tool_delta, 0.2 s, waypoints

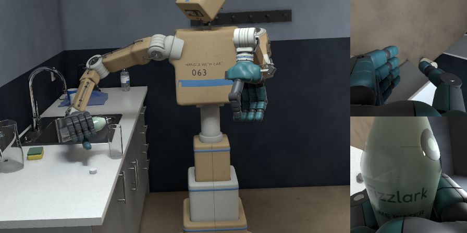R -424 607 1924, 34 1 -94, -17 -98 -7, 10, tips 0 -65 180, 43 -28 143, 14 -28 143, -14 -28 143, -43 -28 143. L 213 451 1562, -9 93 -35, -54 -34 -77, 49, tips 0 39 180, 43 -35 184, 14 -35 184, -14 -35 184, -43 -35 184. Camera 772, -1 28 96, 100 5 0

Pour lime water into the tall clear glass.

R501506500501500494490t500502500i500494490m500494490r500494490l500494490 L500500500501500501501t500501500i500500500m500500500r500500500l500500500
